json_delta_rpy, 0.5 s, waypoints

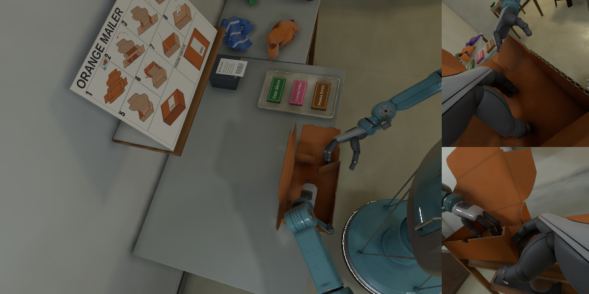R 348 -114 817, -2 90 -43, 100 3 0, 56, tips 15 12 125, 21 82 125, 4 84 125. L 432 35 797, 1 0 -100, -3 100 0, 62, tips 15 -10 124, 21 -86 126, 4 -88 125. Base. Camera 437 335 1906, 28 -35 -89, -94 -28 -18

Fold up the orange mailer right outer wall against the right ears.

{"right": {"position": {"x": -17.6, "y": -94.0, "z": 4.7}, "rotation": {"roll": -3.1, "pitch": -6.9, "yaw": 1.2}, "grip": 0.58, "thumb": {"thumb_x": 0.1, "thumb_y": -0.2, "thumb_z": 0.0}, "index": {"index_x": 0.0, "index_y": -0.3, "index_z": 0.0}, "middle": {"middle_x": 0.0, "middle_y": -2.2, "middle_z": 0.5}}, "left": {"position": {"x": -1.3, "y": 2.5, "z": -7.1}, "rotation": {"roll": 0.1, "pitch": 0.2, "yaw": 0.0}, "grip": 0.71, "thumb": {"thumb_x": 0.0, "thumb_y": 4.8, "thumb_z": 0.1}, "index": {"index_x": 0.1, "index_y": -1.9, "index_z": 0.0}, "middle": {"middle_x": -0.1, "middle_y": -0.7, "middle_z": 0.2}}, "base": {"forward": -0.1, "left": 0.0, "turn_left": 0.0}}
